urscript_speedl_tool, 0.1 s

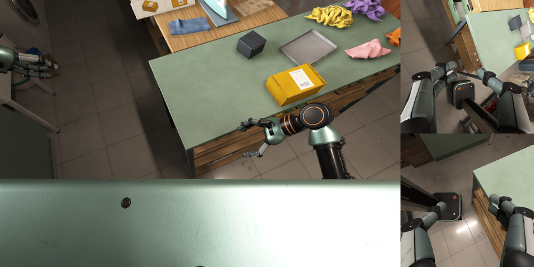R 159 591 234, -64 76 -1, -1 0 100, 79, tips 0 -49 145, 12 48 147, -12 48 147. L -494 447 430, 46 80 39, 88 -48 -6, 36, tips 0 27 146, 12 -26 147, -12 -26 147. Base. Head 0 66. Camera 1627, 0 91 41, 100 0 0

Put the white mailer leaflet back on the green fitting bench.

speedl(in_tool([-0.001, -0.003, -0.002, 0.00, 0.00, 0.00]), a=5) # right
rq_move(94) # right
set_thumb([0.000, 0.000, 0.000]) # right
set_index([0.000, 0.000, 0.000]) # right
set_middle([0.000, 0.000, 0.000]) # right
speedl(in_tool([-0.004, 0.003, -0.003, 0.00, 0.00, 0.00]), a=5) # left
rq_move(181) # left
set_thumb([0.000, 0.000, 0.000]) # left
set_index([0.000, 0.000, 0.000]) # left
set_middle([0.000, 0.000, 0.000]) # left
set_base([-0.054, 0.207, -0.61])
set_head([0.00, 0.00])
